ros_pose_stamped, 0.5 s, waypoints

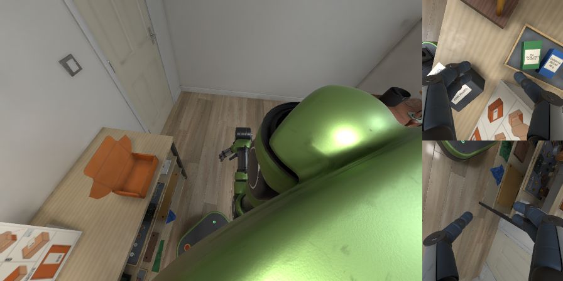R 343 -383 805, 20 54 -82, 28 77 57, 68, tips 0 -43 146, 12 42 147, -12 41 146. L 138 725 954, -15 8 -98, 49 87 0, 72, tips 0 46 145, 12 -44 146, -12 -44 147. Base. Camera 87 -45 1603, 44 -36 -82, -64 -77 0
right_pose: {position: {x: 0.3427, y: -0.3827, z: 0.8045}, orientation: {x: 0.164, y: 0.940, z: 0.295, w: 0.054}}
right_gripper: {position: 0.0677}
right_thumb: {thumb_x: 0.0000, thumb_y: -0.0432, thumb_z: 0.1458}
right_index: {index_x: 0.0115, index_y: 0.0420, index_z: 0.1466}
right_middle: {middle_x: -0.0115, middle_y: 0.0412, middle_z: 0.1465}
left_pose: {position: {x: 0.1379, y: 0.7255, z: 0.9543}, orientation: {x: -0.252, y: -0.964, z: -0.022, w: 0.084}}
left_gripper: {position: 0.0724}
left_thumb: {thumb_x: 0.0000, thumb_y: 0.0455, thumb_z: 0.1454}
left_index: {index_x: 0.0115, index_y: -0.0439, index_z: 0.1464}
left_middle: {middle_x: -0.0115, middle_y: -0.0440, middle_z: 0.1467}
base: {forward: 0.0000, left: 0.0000, turn_left: 0.000}

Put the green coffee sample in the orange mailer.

right_pose: {position: {x: 0.3428, y: -0.3820, z: 0.8044}, orientation: {x: 0.164, y: 0.940, z: 0.295, w: 0.055}}
right_gripper: {position: 0.0678}
right_thumb: {thumb_x: 0.0000, thumb_y: -0.0431, thumb_z: 0.1459}
right_index: {index_x: 0.0115, index_y: 0.0419, index_z: 0.1467}
left_pose: {position: {x: 0.1604, y: 0.8265, z: 0.8874}, orientation: {x: -0.196, y: -0.977, z: -0.010, w: 0.085}}
left_gripper: {position: 0.0662}
left_thumb: {thumb_x: 0.0000, thumb_y: 0.0424, thumb_z: 0.1454}
left_index: {index_x: 0.0115, index_y: -0.0412, index_z: 0.1464}
left_middle: {middle_x: -0.0115, middle_y: -0.0413, middle_z: 0.1467}
base: {forward: 0.0001, left: -0.0001, turn_left: 0.000}
